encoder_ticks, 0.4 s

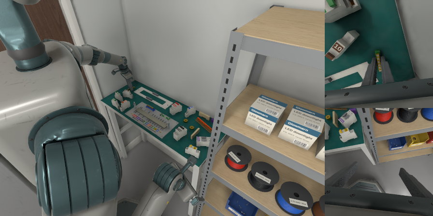R joints -18 9 -17 143 1 -95 20, 373 -161 133, 46 12 -88, 3 -99 -12, 128. L joints 40 63 -72 35 -73 50 -34, 473 803 17, 14 1 -99, -8 100 0, 13. Torso joints 901. Base. Camera 122 -442 883, 34 67 -66, 87 -49 -5
1846,2151,1859,3675,2057,969,2272,128,2504,2766,1225,2448,1216,2618,1666,13,901,0,0,2048

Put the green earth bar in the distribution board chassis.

1846,2151,1859,3675,2057,970,2272,128,2507,2783,1220,2479,1208,2617,1687,0,901,0,0,2048
